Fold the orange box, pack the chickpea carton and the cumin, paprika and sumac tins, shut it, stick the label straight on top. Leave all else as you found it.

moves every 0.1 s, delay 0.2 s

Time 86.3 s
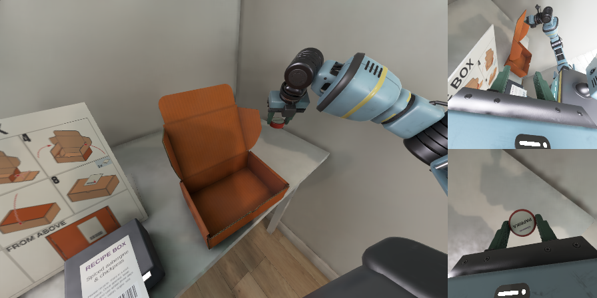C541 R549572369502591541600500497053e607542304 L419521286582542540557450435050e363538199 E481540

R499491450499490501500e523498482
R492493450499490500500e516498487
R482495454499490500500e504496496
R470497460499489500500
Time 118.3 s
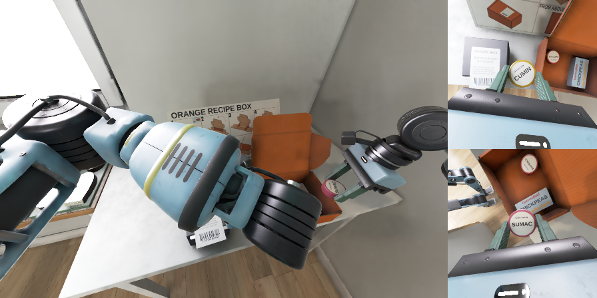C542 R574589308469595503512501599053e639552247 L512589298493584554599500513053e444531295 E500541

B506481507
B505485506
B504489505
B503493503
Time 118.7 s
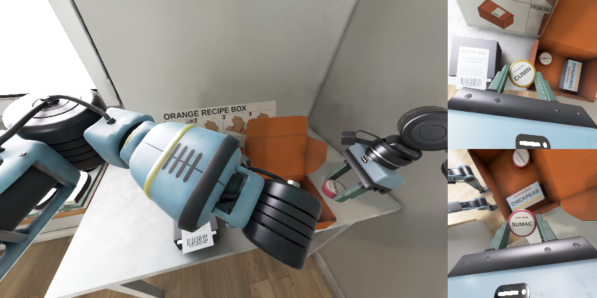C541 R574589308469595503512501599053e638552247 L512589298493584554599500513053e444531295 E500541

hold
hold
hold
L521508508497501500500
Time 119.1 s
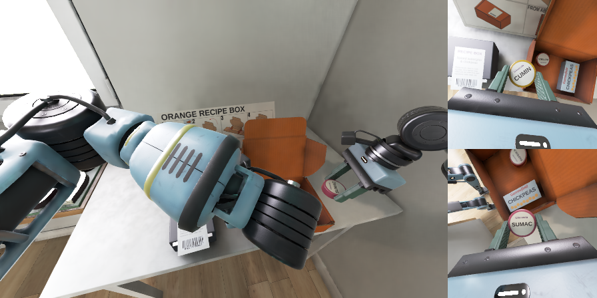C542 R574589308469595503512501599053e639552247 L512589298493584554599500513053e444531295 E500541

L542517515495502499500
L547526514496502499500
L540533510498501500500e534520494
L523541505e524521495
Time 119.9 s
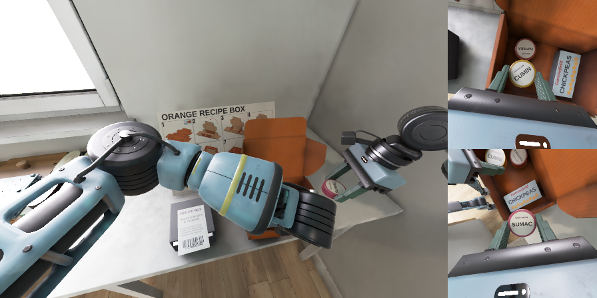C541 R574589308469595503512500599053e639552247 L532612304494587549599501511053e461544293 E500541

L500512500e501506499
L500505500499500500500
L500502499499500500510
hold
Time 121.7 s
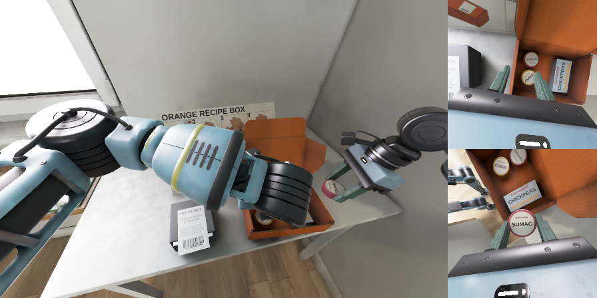C541 R574590308469595503512501599053e639552247 L519593306503587549600495503050e446536296 E500541

R478505504 L453485509500508496500
R472506506500499500500 L452485509500508495500
R472507506 L452485508500508495500
R472506506500499500500 L452484508500508496500e435500469
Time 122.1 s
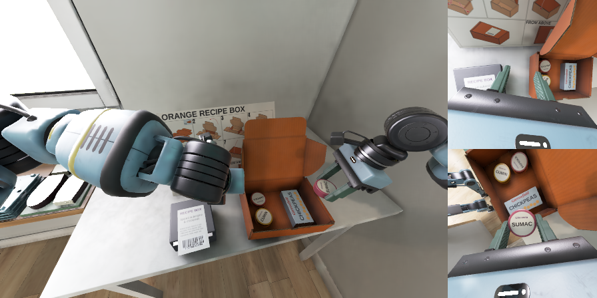C541 R567591309469595503512500599053e637553251 L497586310515586549599488490050e416532294 E500541

R473506506 L453484509500508496500e440500464
R472506506 L453484509501508495500e443504459
R474506506501499500500 L452485509501508495500e448507455
R484503503 L452485510500508495500e455506453
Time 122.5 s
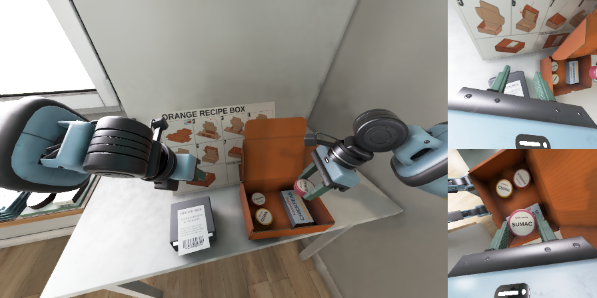C541 R555594312469595503511501599053e631557261 L476579314528584547596481477050e388533280 E500541

L453487511500508495495
L458494513501510494500
R501501500 L465503515501512494500
L476507515501513492500
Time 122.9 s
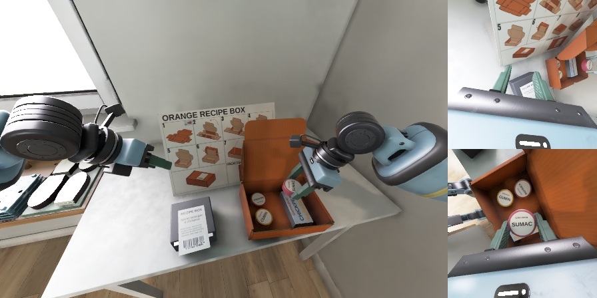C541 R549596313469595503510500599053e627559266 L455574319540581543590474465045e368537260 E500541

L487509513502515491500
L493511511502516491500
L495513511502516491500
L496515512501516491500
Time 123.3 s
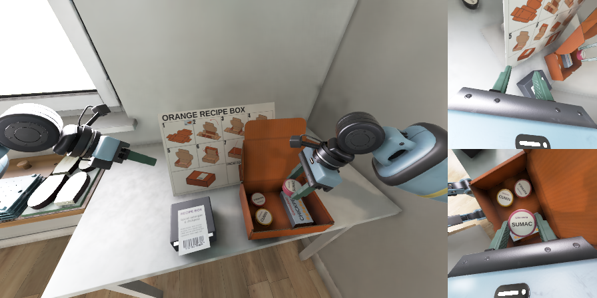C541 R549596313469595503510500599053e627559266 L446576324556575535579465449045e362543250 E500541

L498517513501516491500
L499518513502516491500
L499519512502516491500
L498519512502516491500
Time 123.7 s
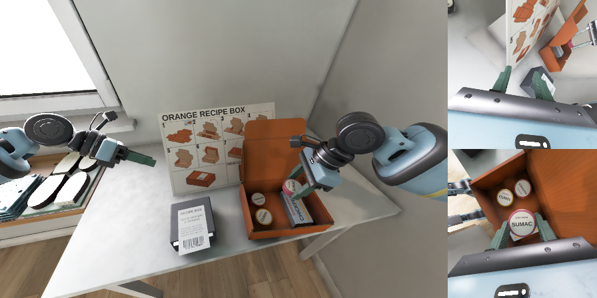C541 R549596313469595503510500599053e627559266 L444584330574564519556456430045e363549253 E500541

L498518513502516491500e517515524
L498519513501516491500
L498517512501515492500
L498510507501509495500
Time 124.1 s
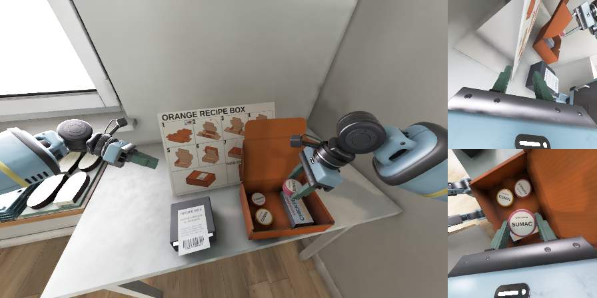C541 R549595313469595503510500599053e627558266 L443591335585552500530451418045e369556261 E500541

L499504502
hold
hold
hold
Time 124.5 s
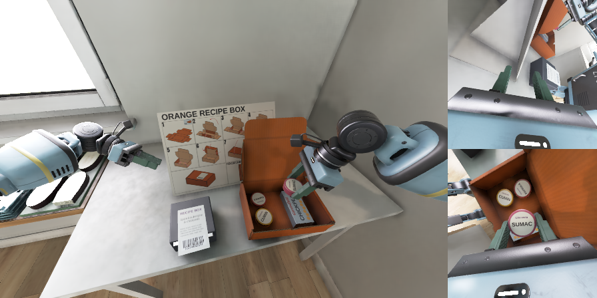C541 R549595313469595503510500599053e627558266 L443595337588547491518450415045e376560268 E500541

hold
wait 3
R488514498500499499500 L505503501500500500495
R478529497500497499500 L510507501
R484539498 L513509501
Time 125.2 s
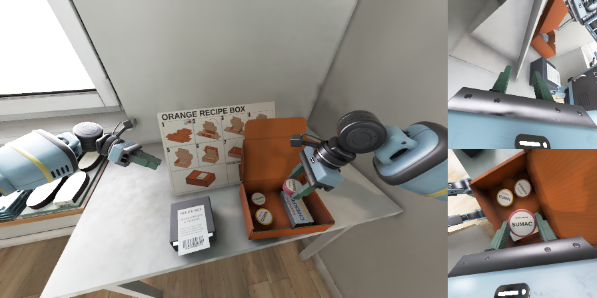C541 R549595313469595503510500599053e627558266 L443595337588547491518450415045e375560268 E500541

R495541499 L513507500
R499540499e500513495 L513507499
R500535500 L513508500
R500523500 L514509500
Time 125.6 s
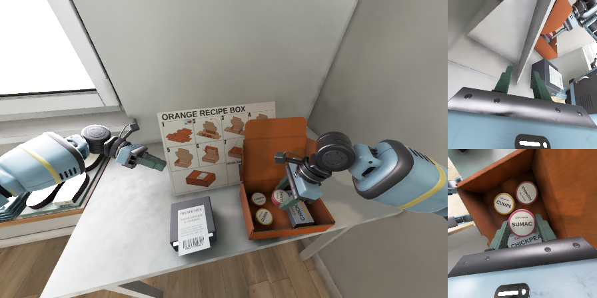C542 R543608312470595502507500600053e624566267 L447598338588547491518450415040e377562269 E500541

R500513500 L515508499
R501507500500500500500 L512506498
R501504500 L507504499
R500501500
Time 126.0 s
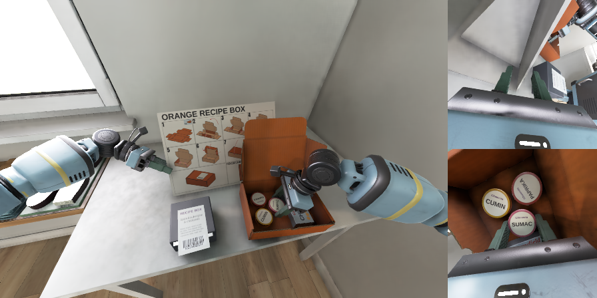C541 R543621312470595503508500600053e623569266 L454602337588547491518450415040e379564271 E500541

R500501500 L501500500
R500501500500500500510 L500500500500500501460
hold
hold
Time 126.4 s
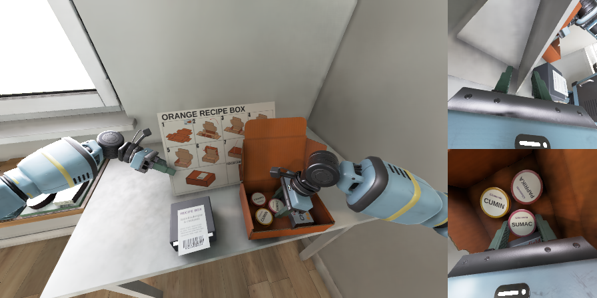C541 R543622312470595502507500600053e623570266 L456603337588547491518450415040e380565271 E500541

hold
hold
hold
hold
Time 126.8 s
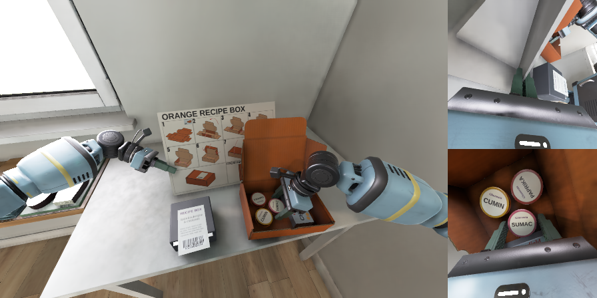C541 R543622312470595502508500600063e623570266 L456603337587548491519451415003e380565271 E500541

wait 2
R499477500 L485500497
R500454501500499501500 L471500494e488495489
R501447501 L464500493e486494487
R505452500500499500465 L465500493e487496487
R520467501500497498500 L466500493e488497487
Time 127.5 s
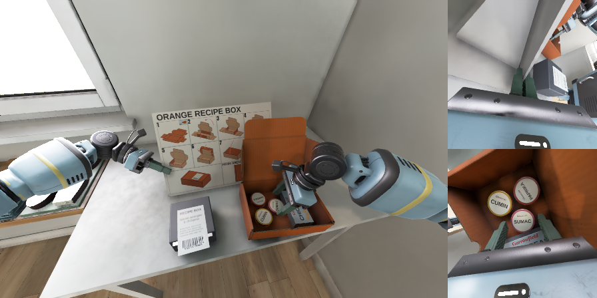C541 R543613312469595502507500600063e624566267 L450603336587548491518451415003e377564269 E500541

R535482502500494496500 L466500493e489497488
R541492502500492495500 L466500494e490497488
R543495503501492496500 L466500494e491497489
R543496503501492496500 L466500493e492497490
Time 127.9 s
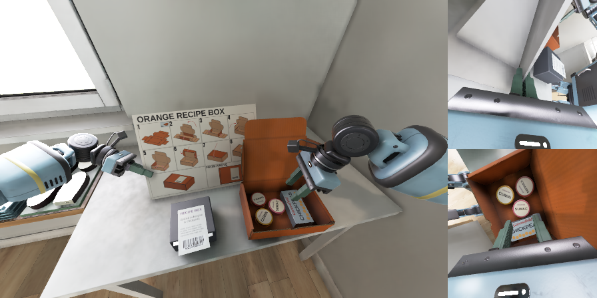C541 R552598313472596501502499600035e627559265 L435603333587548491518451415003e372562263 E500541

R544496503501492495500 L466500493e493497491
R543496503501492495500 L467500493
R543496502501493495500 L467500493
R543495504501493495500 L468500491
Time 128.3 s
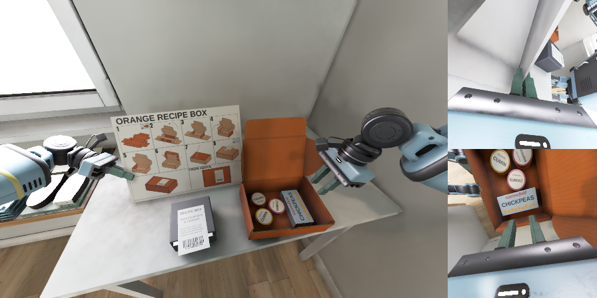C541 R570595314478598500489498599028e633555257 L420603329587548491518451415003e369561259 E500541

R542494507501492495500 L469500488
R536491515501490495500 L472500487
R528487524501490494500 L474500486
R515485532501491494500e486493526 L476499485
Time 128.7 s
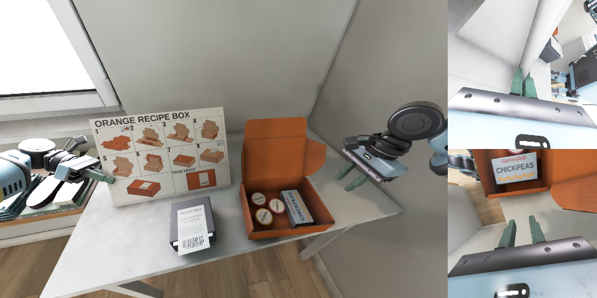C541 R589593316485599499478497597028e637553251 L406603325587548491518451415003e366561255 E500541

R504484536501492495500e481492532 L478499484
R497483538501492495500e476491536 L479500483
R493484539501492495500 L480500483
R491484539501493496500 L487500489
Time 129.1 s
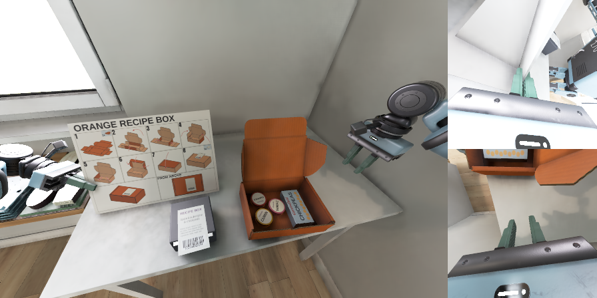C541 R597588327492600499465498594028e632550261 L396602319587548491519451415003e363559250 E500541

R492485536501494496500 L496500497500500499537
R495491523
R498497508501499499500
R500500500
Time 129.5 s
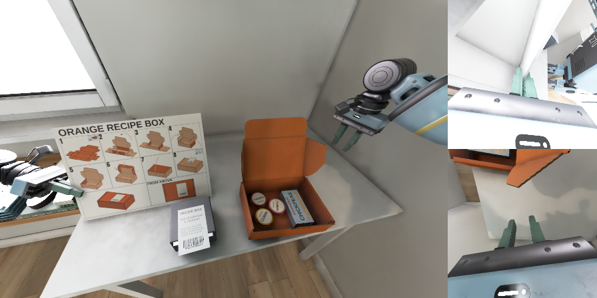C541 R594580346499600499454500589028e619546276 L389603314587548491518451415006e361559246 E500541

hold
L500500500
L497498500500500500520
L482487502500500501500
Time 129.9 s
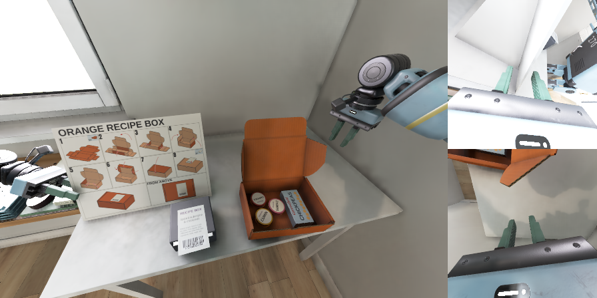C541 R594579347500600500453500588028e618545277 L389603314588547491518451415040e361559246 E500541

L467473504501500503500e503488509
L472462502505501508500
L484455500508503513500
L491451499509503516500
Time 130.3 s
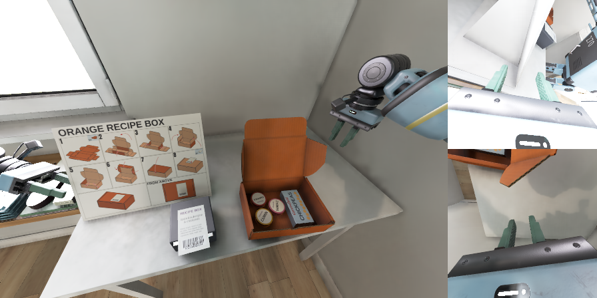C541 R594579347500600500453500588028e618545277 L382597315587549492519451415060e362557248 E500541

L493450500509502517500
L494451500509502516500
L496453500510503516500
L503460501510503516500
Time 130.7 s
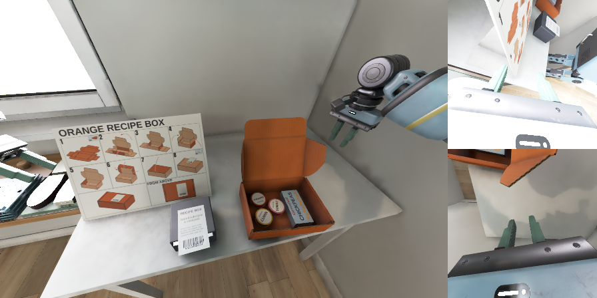C541 R594579348500600500453500588028e618546277 L376576315573568496525468409060e359547243 E500541

L508468503509502515500
L507481502505501509500
L503494501
hold
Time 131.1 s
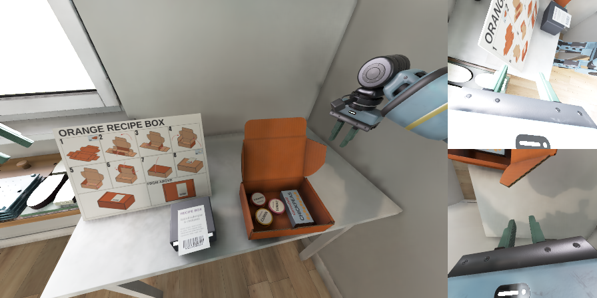C541 R594579348500600500453500588028e618546277 L377558315555584505528488405060e358541242 E500541

L504499501500501501540
L522492504502501504540
L540486507504501507540
L550491508504501507532
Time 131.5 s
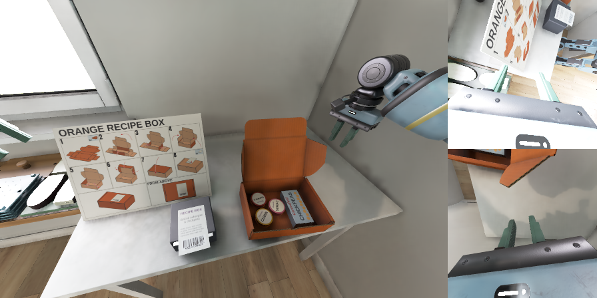C541 R594579348500600500453500588028e618546277 L378556315552585506527490404060e358541242 E500541

L553499509504501506500
L552503509504501506500
L552503509504501506500
L552503509503501505500
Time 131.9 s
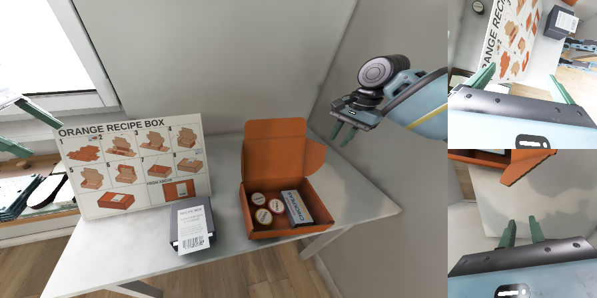C541 R594579348500600500453500588028e618546277 L395553318544589510527497404106e360540247 E500541

L553503509503501505500e514494525
L553503509504501506500
L552502508504501506500
L552502509504501506500
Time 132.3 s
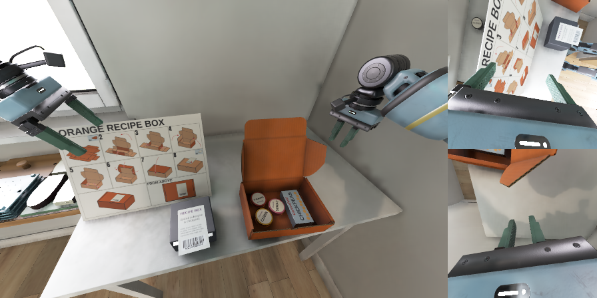C541 R594579347500600500453500588028e618545277 L421554323535593515525506403105e366539257 E500541

L552503509504501506500
L552503509503501506500e532489532
L552503509503501506500
L552502509504501506500
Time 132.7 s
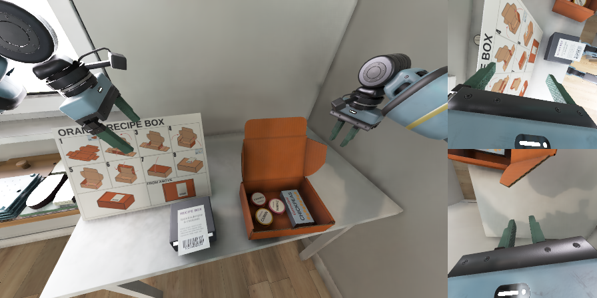C541 R594579347500600500453500588028e618545277 L442555327527594519523513404105e377536271 E500541

L553503509504501506500
L553503510504501506500
L552503509504501506500e548488521
L552502509504501506500e549487517
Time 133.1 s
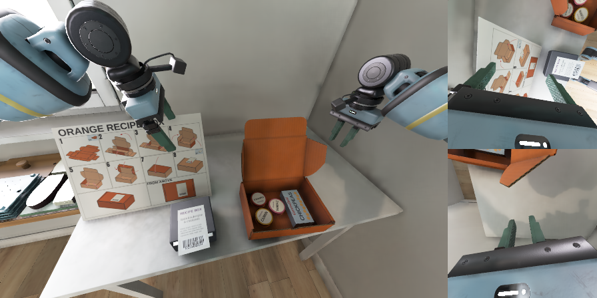C541 R594579347500600500453500588028e618545277 L468556331517595524520521404105e395531284 E500541

L552502509504501506500e552489514
L552502509504501505500
L552503510504501505500
L552501510504501506500
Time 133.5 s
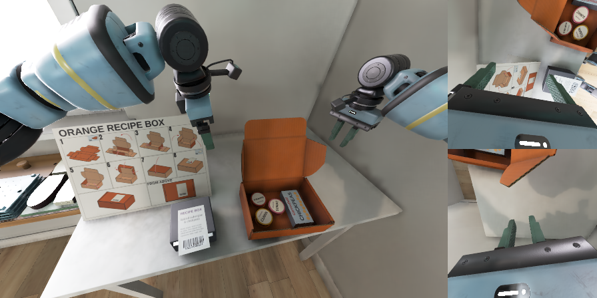C541 R594579348500600500453500588028e618545277 L491558335508595529516528405105e417526293 E500541

L552502509504501506500
L553502509505501506500
L547501509504501505500
L528500505502501503500
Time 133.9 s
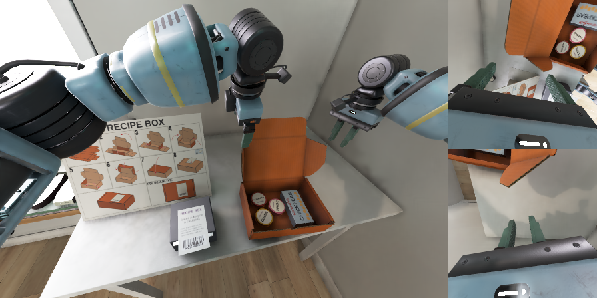C541 R594579347500600500453500588028e618545277 L514559339500594534512534407105e444524294 E500541

L508500502
hold
hold
hold
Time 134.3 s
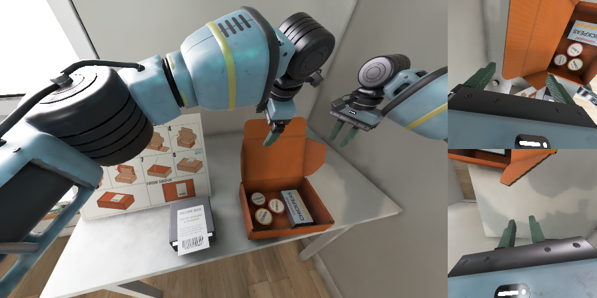C541 R594579348500600500453500588028e617545277 L527559342495593537509537408105e460524291 E500541

hold
R501500500
hold
hold
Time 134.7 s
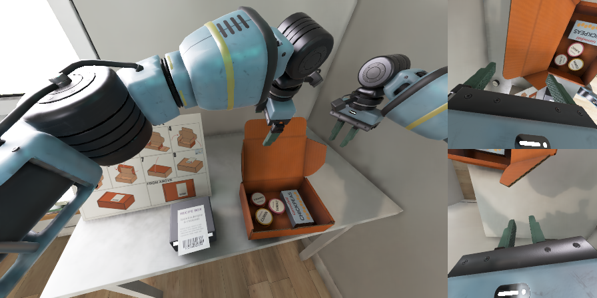C541 R594579347500600500453500588028e618545277 L527559342496593537509537408105e460524291 E500541

L500503501
L499518507
L497531512
R500501501 L498523506
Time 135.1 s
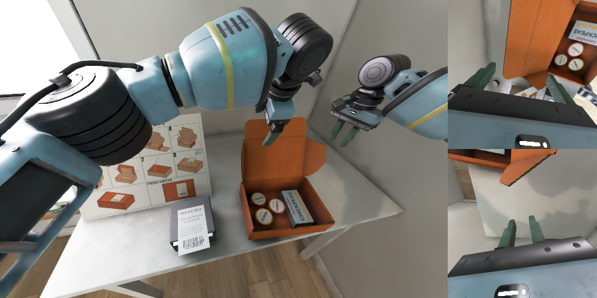C541 R594579348500600500453500588028e618545277 L527560342496593537509537408105e460524291 E500541

L500507496501500500470
L501499490
L501499490
L501500494
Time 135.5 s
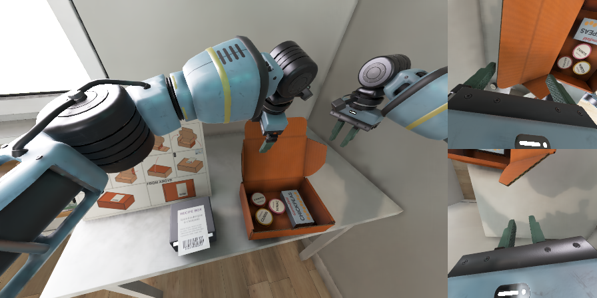C542 R594579348500600500453500588028e618545277 L527568344496593538509538408105e459529292 E500541

Le500509502
Re500500500 L500500500499500500460e502514502
L500500500500500500460e501510501
L500501500500500500460e501504501
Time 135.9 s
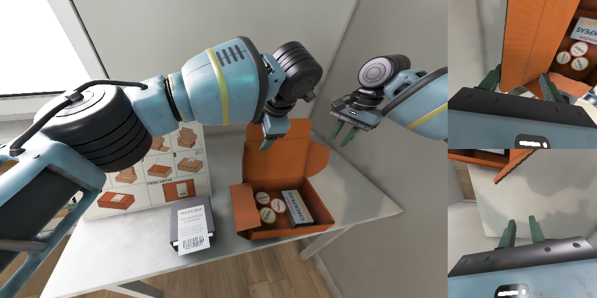C541 R594579348500600500453500588028e618545277 L527568341496592538509538408076e458530293 E500541

L500502501500500500460e501502500
L500502502500500500465
L500504508506500500500
L498511515513500501500
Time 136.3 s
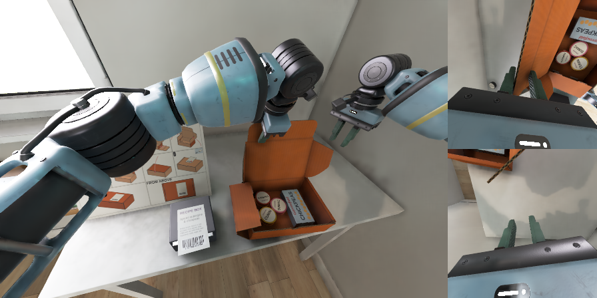C542 R594579347500600500453500588028e618545277 L527567341496593537509538408022e459532293 E500541

L498517519517500502500
L497522520518500502500
L498526518518500502500
L498530515517500502500
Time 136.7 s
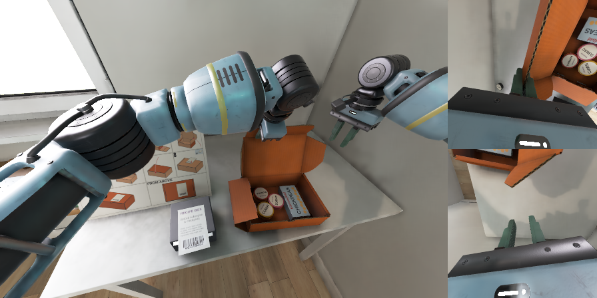C541 R594579348500600500453500588028e618546277 L526570347494585552509553415003e457534294 E500541

L499529513516501501500
L499528512516501501500
L499528511517501502500
L500529509518501502500e505516499
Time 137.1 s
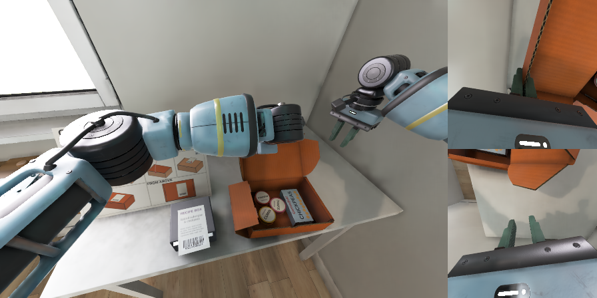C541 R594579348500600500453500588028e618545277 L525580355492567574507574433002e455540295 E500541

L501511500513500501500
L502482487
L503464475501500500500
L503462466e499473499
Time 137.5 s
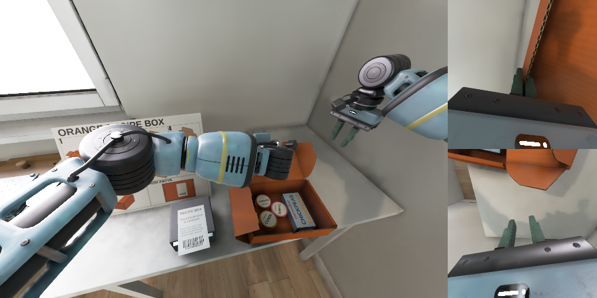C541 R594579347500600500453500588028e618545277 L525589358491548587505588453002e456546295 E500541

L504468460e500473498
L504474456e503478497
L504482452e506487497
L505488450e510491496
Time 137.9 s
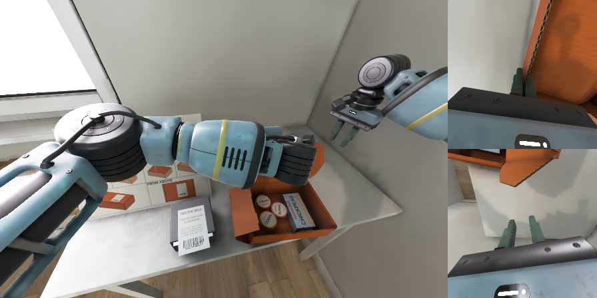C541 R594579348500600500453500588028e618545277 L527573344491547588505588453002e455535294 E500541

L505497451e513504497
L505503456e516505496
L503504475496500500500e509495497
Re500501500 L501501499489500499540e496486499
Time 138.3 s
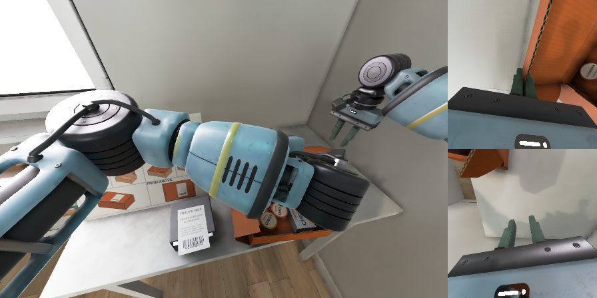C541 R594579348500600500453500588028e618545277 L528568326491546588505589454002e459532293 E500541

L499497516484500499500e488482500
L498494523482500498500e484480500
L489492515483501499500
L474493499483503501500
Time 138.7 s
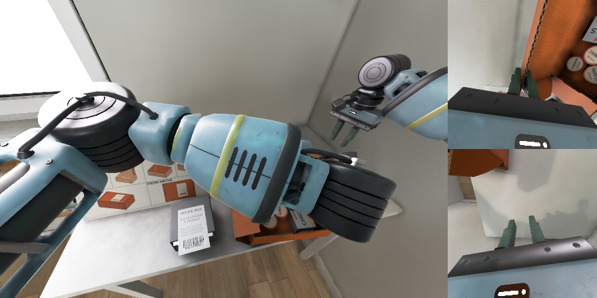C541 R594579348500600500453500588028e618546277 L529568319491555583506584446009e459528292 E500541

L465496491483504502487
L463496492484504502500
L466499498484505502500
L469502506484506502500
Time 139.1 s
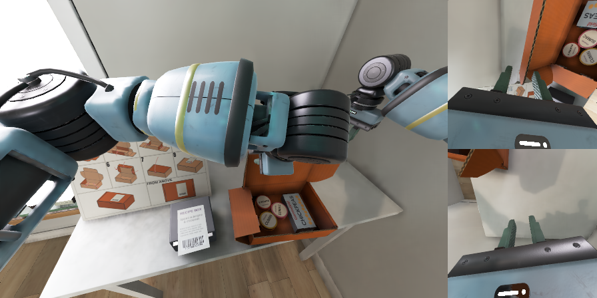C541 R594579348500600500453500588028e618546277 L519565322494577564503564423038e446524294 E500541

L470504512484506502500
L471505516484507502500e472505499
L474507517484507502500e479506499
L479510516485507501500
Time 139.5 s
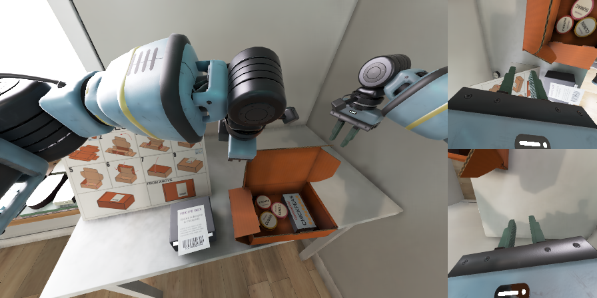C541 R594579348500600500453500588028e618546277 L507565323496588547495547412030e431527295 E500541

L485514515485507501500
L491518515485507500500
L495520515485507500500
L497520515485508500500
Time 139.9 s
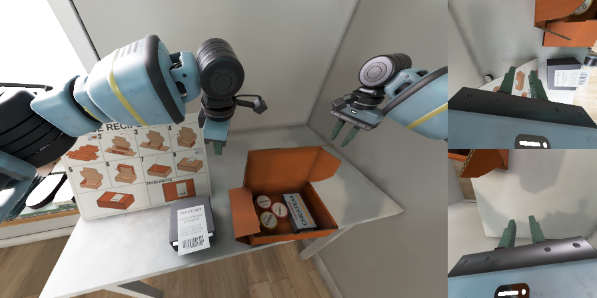C541 R594579347500600500453500588028e618545277 L496569330498598522483521404030e425531295 E500541

L498515510489506500500
L499507504
hold
hold
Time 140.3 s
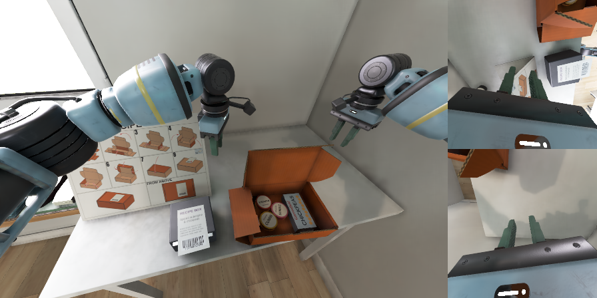C541 R594579347500600500453500588028e618545277 L494577336500600500473500404030e429537296 E500541

R500501497500500500522 L500500497501499500528
R502509482501503502500 L500504480503497500500
R504516465503506503500e533511466 L500509460505494500500e476504496
R505519455504507504500e537510456 L501510449507493500500e477503497
